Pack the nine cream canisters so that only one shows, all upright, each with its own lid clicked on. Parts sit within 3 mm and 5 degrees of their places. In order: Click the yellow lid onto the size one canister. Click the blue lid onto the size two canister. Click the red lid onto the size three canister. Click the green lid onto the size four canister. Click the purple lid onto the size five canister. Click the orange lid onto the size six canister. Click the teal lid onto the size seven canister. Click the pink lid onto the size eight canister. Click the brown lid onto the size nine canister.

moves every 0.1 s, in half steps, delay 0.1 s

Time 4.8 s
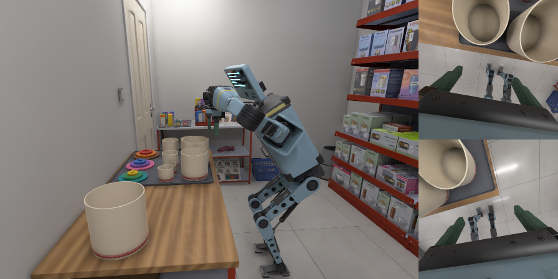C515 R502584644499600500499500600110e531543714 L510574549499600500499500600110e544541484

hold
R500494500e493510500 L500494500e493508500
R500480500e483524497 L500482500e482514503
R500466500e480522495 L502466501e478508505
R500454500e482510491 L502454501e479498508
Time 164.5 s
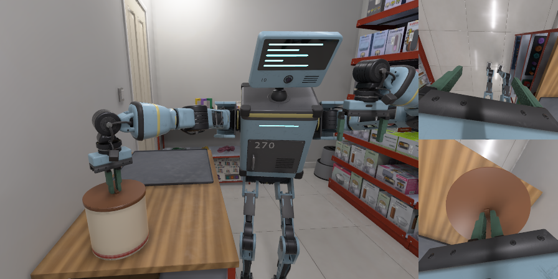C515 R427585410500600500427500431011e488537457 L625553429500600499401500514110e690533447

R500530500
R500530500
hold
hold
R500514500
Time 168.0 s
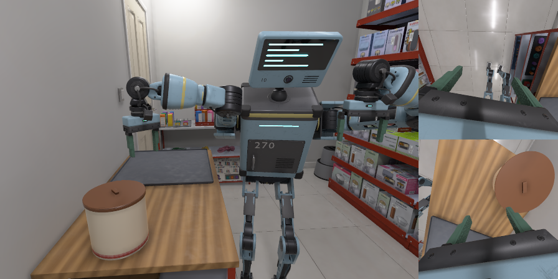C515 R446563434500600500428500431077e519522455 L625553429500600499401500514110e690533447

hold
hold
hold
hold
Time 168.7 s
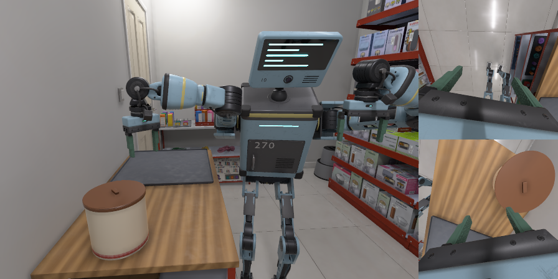C515 R446563434500600500428500431077e518522455 L625553429500600499401500514110e690533447

done
